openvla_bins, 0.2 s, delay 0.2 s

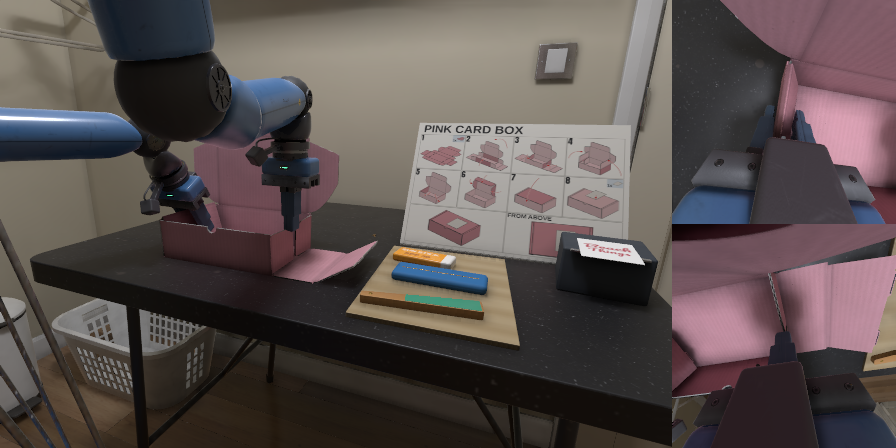R -84 -1 706, -1 97 26, 93 11 -34, 0. L -295 5 814, 17 72 67, 93 11 -35, 28. Base. Camera 259, 1 -97 -26

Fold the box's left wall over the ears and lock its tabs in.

128 128 128 128 128 128 1 124 132 131 126 128 127 32 128 128 128
